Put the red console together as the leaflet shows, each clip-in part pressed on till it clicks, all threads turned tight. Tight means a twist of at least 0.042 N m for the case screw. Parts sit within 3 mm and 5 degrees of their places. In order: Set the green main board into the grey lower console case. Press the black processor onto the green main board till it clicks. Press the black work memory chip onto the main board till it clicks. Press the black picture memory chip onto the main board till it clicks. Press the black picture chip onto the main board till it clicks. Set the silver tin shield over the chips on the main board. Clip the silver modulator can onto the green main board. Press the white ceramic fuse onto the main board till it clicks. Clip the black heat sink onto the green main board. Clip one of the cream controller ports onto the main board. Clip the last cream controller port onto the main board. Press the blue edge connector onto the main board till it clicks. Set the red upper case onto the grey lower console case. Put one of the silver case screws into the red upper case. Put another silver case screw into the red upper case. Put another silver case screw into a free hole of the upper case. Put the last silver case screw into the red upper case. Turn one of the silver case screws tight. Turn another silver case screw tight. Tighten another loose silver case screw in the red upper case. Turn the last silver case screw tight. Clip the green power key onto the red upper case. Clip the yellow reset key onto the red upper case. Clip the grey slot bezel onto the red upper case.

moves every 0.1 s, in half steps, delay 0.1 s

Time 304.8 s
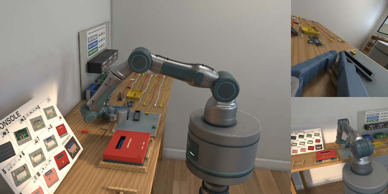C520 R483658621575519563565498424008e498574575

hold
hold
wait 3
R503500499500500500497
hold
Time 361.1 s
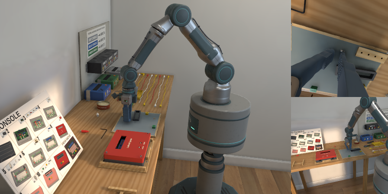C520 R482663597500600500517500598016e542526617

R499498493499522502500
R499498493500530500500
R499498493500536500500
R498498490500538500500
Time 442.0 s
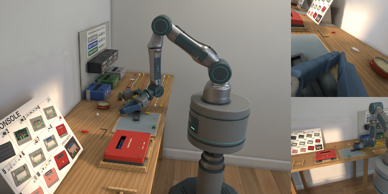C520 R471658615424531443440502580002e526543651

hold
R502494501499500502507
hold
hold
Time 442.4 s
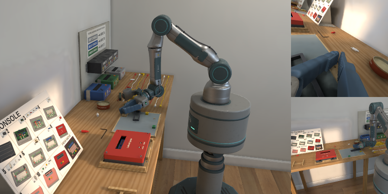C520 R471657615424531443440502580004e526543652

hold
R503498499501500498500
R501498498502500496500
R501498498503498493500
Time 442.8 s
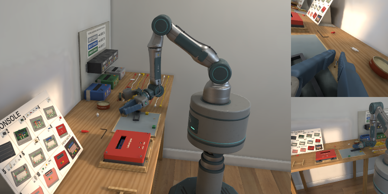C520 R471658615424532443440502580013e526542652

R500500496504496486500
R498502495507496481500
R498504495507496479500
R497502497507494479500
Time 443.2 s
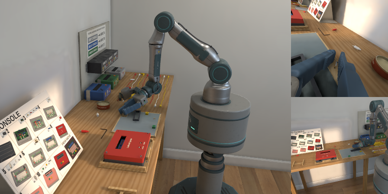C520 R470658614431543442438506578013e530537650

R498500499506496483500
R500498500505498489500
hold
R501498498
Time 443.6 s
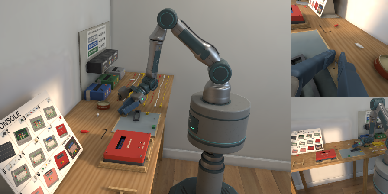C520 R470659614436550442437509577013e533533649

hold
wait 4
R502498496
hold
hold
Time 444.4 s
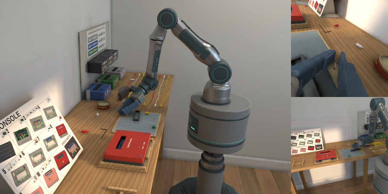C520 R469659614436550442437509577013e532533649

R503496499
hold
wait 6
R501500498
R501502498
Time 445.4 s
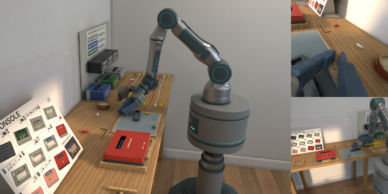C520 R470659614436550442437509577013e532533649

hold
hold
R503498499
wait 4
R503498499500500500496
hold
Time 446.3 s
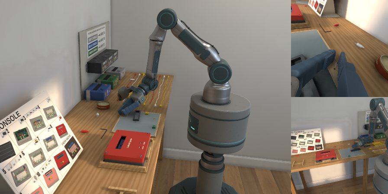C520 R469659614436550442437509577013e532534649

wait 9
R503500499
hold
hold
hold
hold
hold
R503500499501500498503
R503500499501500498503
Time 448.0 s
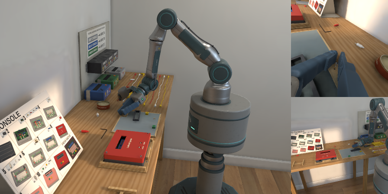C520 R469659614436550442437509577008e532534649

R503500499500500500496
hold
hold
hold
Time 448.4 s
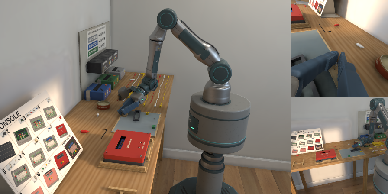C520 R469659614436550442437509577005e532534649

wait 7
R503498499
R503494499
R503490499
R503486499
R503484499
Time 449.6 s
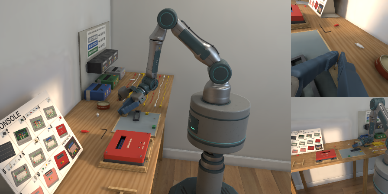C520 R470658614436550442437509577005e533533649

R501480498500498500500
R502464492498496499500
R501444483497494501500
R504436458491484505500
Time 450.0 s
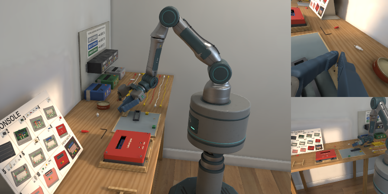C520 R470653613437550440436510576005e538528648

R505440432487474509500
R503456418484468510500
R505472414482466511500
R506486415480466510500
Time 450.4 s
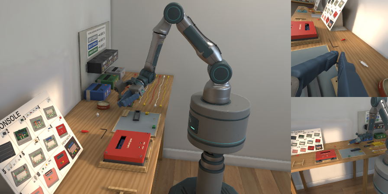C520 R470642599447541426423513562005e538527644

R506490415480466510500
R506492415480466510500
R508492416482466511500
R508494416482466511500
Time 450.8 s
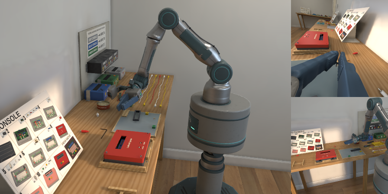C520 R472640581465526410409514539005e530536638

R508492416482466511500
R507494417480466510500
R507494419480468510500
R507494419480468510500
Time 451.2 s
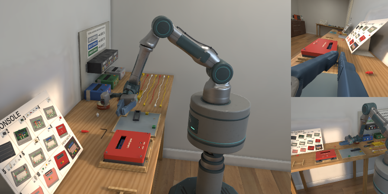C520 R473639563487512402401510514005e522547630

R508494420482468511500
R509500423482468509500
R508510431485472508500
R505522452488480508500
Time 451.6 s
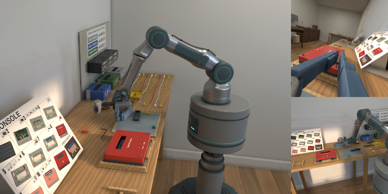C520 R475639546511499401401504489005e517560620

R504528473491490505500
R502518490
R501506498500500500500
R501498503500500500500
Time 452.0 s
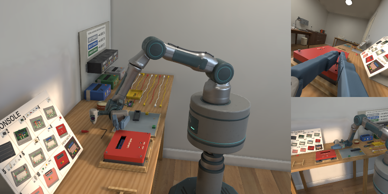C520 R475644541518495402402500482005e514568617

hold
hold
R502496501
hold
hold
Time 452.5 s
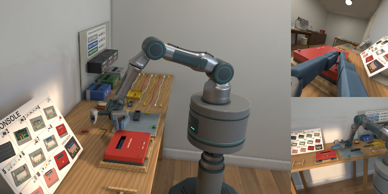C520 R475644541518495402402500482005e514568617

hold
R502500501
R500502500
R500502500
R499502502
hold
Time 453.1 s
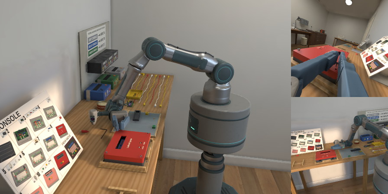C520 R475645541518495402402500482005e514569617

R499500502
R502500501
hold
hold
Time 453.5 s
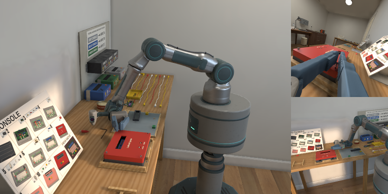C520 R475646541518495402402500482005e514569617

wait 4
R501496503
hold
hold
hold
R502500501
hold
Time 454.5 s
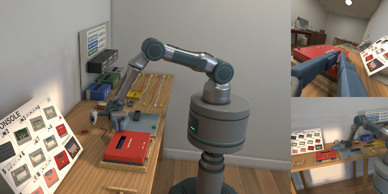C520 R475646541518495402402500482005e514569617

R501502503
hold
hold
R502498501
